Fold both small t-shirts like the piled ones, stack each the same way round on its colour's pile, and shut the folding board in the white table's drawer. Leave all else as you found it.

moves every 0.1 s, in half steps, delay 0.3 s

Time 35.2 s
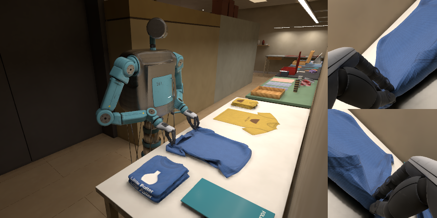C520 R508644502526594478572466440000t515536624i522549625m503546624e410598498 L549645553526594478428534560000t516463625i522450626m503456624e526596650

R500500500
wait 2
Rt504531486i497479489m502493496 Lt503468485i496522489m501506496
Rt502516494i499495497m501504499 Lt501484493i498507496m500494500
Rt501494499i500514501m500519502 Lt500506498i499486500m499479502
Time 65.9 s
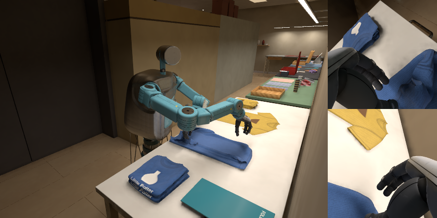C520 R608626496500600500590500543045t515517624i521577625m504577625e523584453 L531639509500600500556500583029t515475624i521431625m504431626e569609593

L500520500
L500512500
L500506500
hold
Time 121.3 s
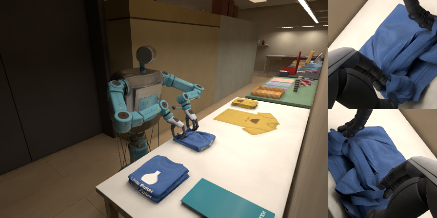C520 R517642520500600500594500467031t515524625i521570625m504569626e441597476 L542643548500600500438500578024t515473625i521434626m504433626e564597631

Rt500505500i500493500m500494500 Li500506500m500506500
Ri500493500m500494500 Lt500496500i500506500m500506500
Rt500505500i500494500m500495500 Lt500495500i500506500m500506500
Rt500505500i500493500m500494500 Lt500495500i500507500m500506500
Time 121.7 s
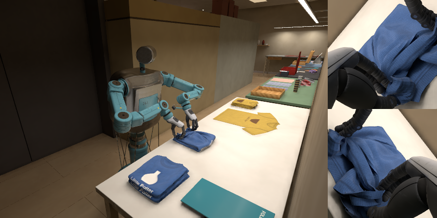C520 R517642520500600500594500467019t515530625i521565626m504563625e441597476 L542643548500600500438500578012t515467625i521440626m504440626e564597631

Rt500505500i500493500m500494500 Lt500495500i500507500m500506500
Rt500505500i500492500m500494500 Lt500495500i500508499m500506500
Rt500505500i500492499m500494500 Lt500494499m500506499
Rt500505500i500492498m500494500 Lt500492499m500505499
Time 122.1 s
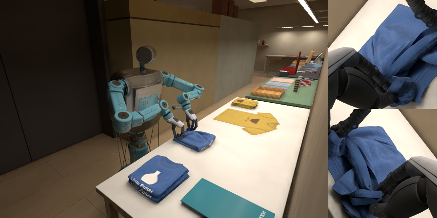C520 R517642520500600500594500467006t515535625i521557626m504556626e441597476 L542643548500600500438500578001t516463625i521447626m504447626e564597631

Rt500506499m500494499 Lt500492498i499506498m500502499
Rt500507499i499496499m500498499 Lt502480493i498514495m501505498
Rt501514495i498490496m500497498 Lt503469486i497521490m501508495
Rt503526489i497482492m501494496 Lt504464482i497525487m501509494
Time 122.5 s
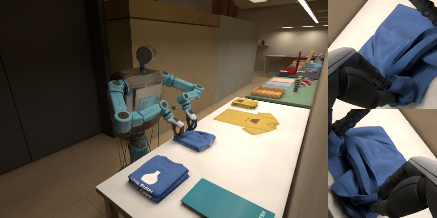C520 R517642520500600500594500467000t515537626i522551626m504548626e441597476 L542643548500600500438500578000t515462626i521449626m504453625e564597631

Rt505536482i497475487m501490494
hold
Ri495476488 Lm501505497
Li496526487
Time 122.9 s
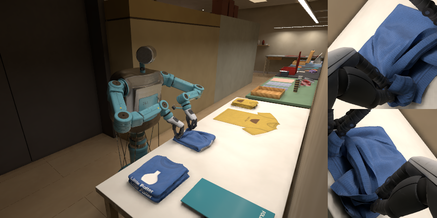C520 R517642520500600500594500467000t514540625i523550626m505545624e441597476 L542643548500600500438500578000t515459625i522448626m504457622e564597631

hold
hold
hold
R500494497 L501492499
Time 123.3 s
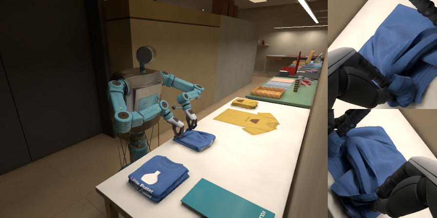C520 R517642520500600500594500467000t514540625i522551626m506545624e441597476 L542643548500600500438500578000t514458624i522447626m504457622e564597631

R501488496499500499500 L503486497499500499500
R503480494 L504478496499502499500
R504472493500500497500 L507472496499502499500
R507464490499500496500 L510462496497502497500
R507460487499500496500 L510458493497502497500
R510458487499500496500 L511456491497502497500
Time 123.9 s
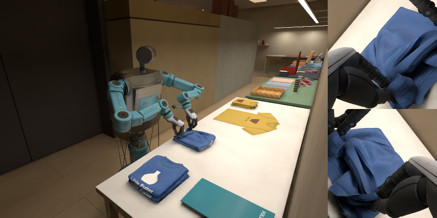C520 R518639519501600500594499467000t514540625i522551626m506545624e441595475 L543640547500600499438501579000t514458624i522447626m504457622e565595631

R511458486 L514456488497504497500
R512458484499500496500e504472493 L517458488497504497500e508472497
R514462483499502496500 L518460487e508472497
R515462481 L520462486499502499500
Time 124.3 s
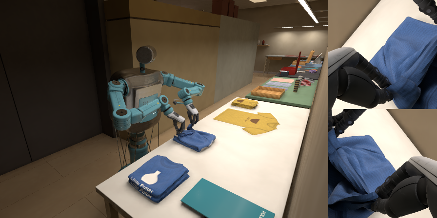C520 R520630516504600499594496467000t514540625i522551626m506545624e441591474 L545630546503600497440504580000t514458624i522447626m504457622e566591630

R518462478499502499500 L519462483497502497500
R518464478499502499500 L521462481496502499500
R519464480500504497500 L521464481497502500500
R518468481 L518468484499502499500
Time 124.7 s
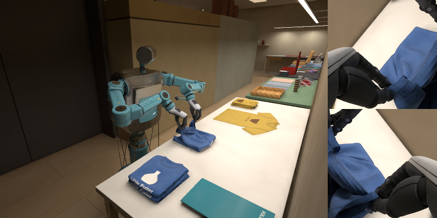C520 R523622512506600498594494466000t514540625i522551626m506545624e442585473 L549622543504600495441506581000t514458624i522447626m504457622e568586629

R514474486499502499500 L515474487499502499500
R511480488 L513480490499502499500
R507484493 L510486493
R503492494 L506492497
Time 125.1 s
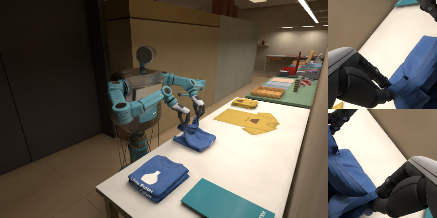C520 R527615508507600497593492464000t514540625i522551626m506545624e444582473 L553615539505600493443508581000t514457624i522447626m504457622e568582627

hold
hold
hold
hold
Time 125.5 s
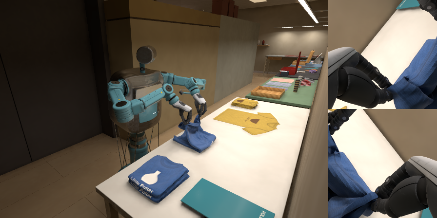C520 R528612506507600497593492464000t514540625i522551626m506545624e444581473 L555612537505600493443509582000t514457624i522447626m504457622e568582627

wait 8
R504496496 L504496496
R508490491 L510492493
R512486487500502500500 L514486488501500501500
R517482483501502501500 L520482486
R522476477501502501500 L524476481501500501500
